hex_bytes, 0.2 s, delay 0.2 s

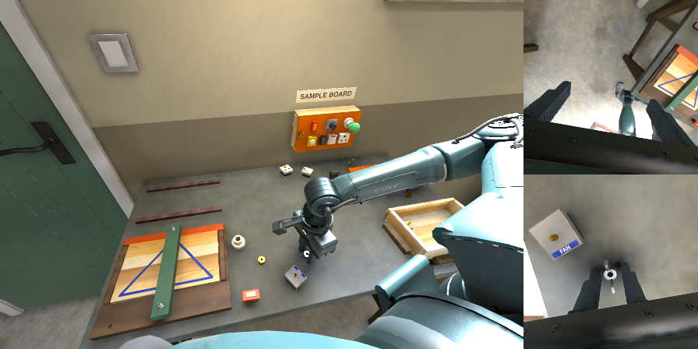R 119 496 284, 0 100 0, -42 0 91, 29. L -511 222 125, 0 100 0, 88 0 48, 110. Base. Head -28 39. Camera 510, 0 63 78, 100 0 0

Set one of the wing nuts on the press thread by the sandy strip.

801800804800800800FB6800800800800800800000800800800800800
